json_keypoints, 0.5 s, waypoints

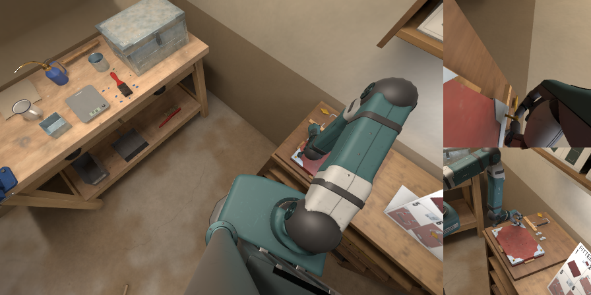R 570 -106 67, 46 -58 -67, 84 52 13, 1, tips 17 34 106, 18 58 108, 7 43 69. Camera -9 196 907, 33 15 -93, 41 -91 0
{"arm": {"points": [514.1, -35.9, 147.8, 560.9, -111.1, 66.1, 578.6, -100.1, 68.8], "thumb": [17.4, 34.5, 105.7], "index": [18.4, 57.6, 107.6], "middle": [6.7, 43.4, 68.6]}}

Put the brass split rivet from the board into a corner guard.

{"arm": {"points": [512.5, -32.3, 147.9, 559.4, -107.4, 66.2, 576.8, -96.5, 68.8], "thumb": [17.6, 36.1, 104.9], "index": [18.5, 55.7, 106.6], "middle": [6.6, 43.4, 68.7]}}
